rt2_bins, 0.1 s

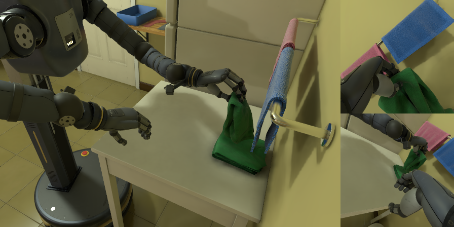R 411 -292 952, 20 17 -96, 75 61 26, 41, tips 15 19 124, 21 75 125, 4 75 125, -12 76 121, -27 77 109. L 704 -152 1025, 80 -30 -52, -48 22 -85, 5, tips 15 -40 123, 22 -59 125, 4 -60 125, -12 -55 122, -27 -56 109. Base. Camera 571 -769 1422, -9 79 -61, 99 14 4

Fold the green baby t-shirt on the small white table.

0 128 128 128 128 128 128 145 128 128 128 128 128 128 128 128 128 128 128 128 128 128 128 129 130 128 125 126 132 255 128 128 128 128 128 128 128 128 128 128 128 128 128 128 128 128 128 128
